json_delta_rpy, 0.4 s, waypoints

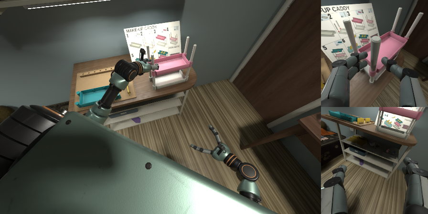R 387 -99 36, 46 82 -35, 89 -40 23, 126, tips 0 -75 146, 12 74 147, -12 74 147. L 602 313 231, 88 -4 -47, -3 -100 2, 31, tips 0 25 145, 12 -24 147, -12 -24 147. Base. Camera 114 30 677, 47 22 -86, 43 -90 0

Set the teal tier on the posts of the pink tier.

{"left": {"position": {"x": -26.6, "y": 13.3, "z": 2.3}, "rotation": {"roll": 0.1, "pitch": 1.9, "yaw": -3.4}, "grip": 0.34, "thumb": {"thumb_x": 0.0, "thumb_y": 8.0, "thumb_z": 0.0}, "index": {"index_x": 0.0, "index_y": -8.0, "index_z": 0.0}, "middle": {"middle_x": 0.0, "middle_y": -8.0, "middle_z": 0.0}}, "base": {"forward": 0.1, "left": 0.1, "turn_left": 0.0}}
